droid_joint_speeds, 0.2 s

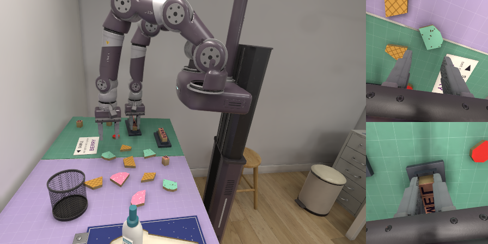R joints -18 35 61 79 3 5 87, 348 -95 937, -1 0 -100, 95 31 -1, 23. L joints -12 48 24 97 -1 11 -60, 418 116 986, 0 0 -100, 95 30 0, 49. Torso joints 927. Base. Camera 196 852 1392, -10 -91 -39, -99 6 11

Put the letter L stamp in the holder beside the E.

[0.00, -0.03, 0.01, 0.02, 0.02, 0.00, -0.02, 0.86, 0.00, 0.00, 0.00, 0.01, 0.00, -0.01, 0.00, 0.47, 0.000, 0.000, 0.000, 0.00]
